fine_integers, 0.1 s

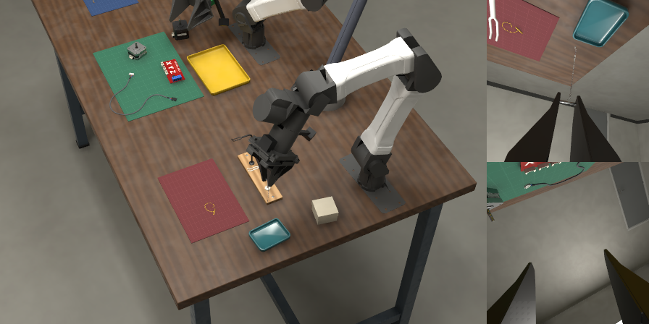R 263 -341 124, 94 29 -20, -25 95 19, 75. L 347 284 159, 59 11 -80, -20 98 -1, 17. Camera 939 1274 1561, -31 -58 -76, -88 48 -1
26346,-34073,12420,-955,17848,3539,7500,34657,28444,15868,-2491,24903,710,1715

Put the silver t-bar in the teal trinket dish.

26348,-34068,12419,-956,17848,3541,7500,34795,30525,13436,-2932,24884,835,1569
